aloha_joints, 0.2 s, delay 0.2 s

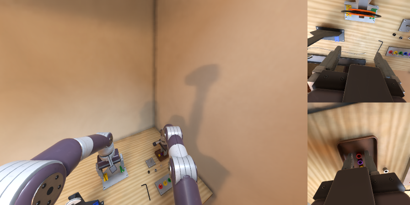R joints 23 63 9 65 0 43 62, 532 -386 25, -1 0 -100, -100 -9 1, 32. L joints -26 16 16 95 0 53 26, 414 14 249, 0 0 -100, 0 -100 0, 94. Torso joints 714. Base. Camera 26 -42 820, 80 -39 -45, -44 -90 0
[-0.458, 0.271, 0.276, 1.665, -0.001, 0.931, 0.459, 1.00, 0.394, 1.092, 0.165, 1.142, 0.000, 0.750, 1.087, 0.34, 0.714, 0.000, 0.000, 0.000]

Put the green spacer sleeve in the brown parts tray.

[-0.458, 0.270, 0.276, 1.666, -0.001, 0.930, 0.459, 1.00, 0.398, 0.820, 0.239, 1.406, 0.000, 0.684, 1.083, 0.34, 0.714, 0.000, 0.000, 0.000]
